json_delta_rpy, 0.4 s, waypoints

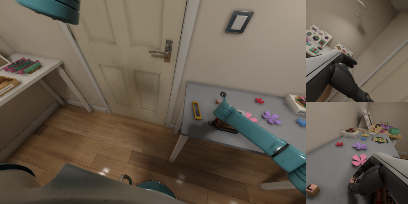R 604 -309 24, 59 -3 -81, -4 -100 1, 8, tips 15 30 125, 15 62 126, 6 44 74. L 450 368 542, 93 35 -10, 35 -94 0, 96, tips 15 12 123, 21 -106 124, 4 -106 125. Base. Camera 141 20 562, 62 17 -77, 26 -96 0

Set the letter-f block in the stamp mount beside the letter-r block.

{"right": {"position": {"x": 0.1, "y": 0.0, "z": 12.7}, "rotation": {"roll": 0.0, "pitch": 0.0, "yaw": 0.5}, "grip": 0.00, "thumb": {"thumb_x": 1.0, "thumb_y": 10.0, "thumb_z": -3.0}, "index": {"index_x": 2.0, "index_y": -9.0, "index_z": -4.0}, "middle": {"middle_x": 0.0, "middle_y": 0.2, "middle_z": -4.5}}, "left": {"position": {"x": 0.1, "y": 0.0, "z": 0.0}}, "base": {"forward": 0.1, "left": -0.2, "turn_left": 0.0}}
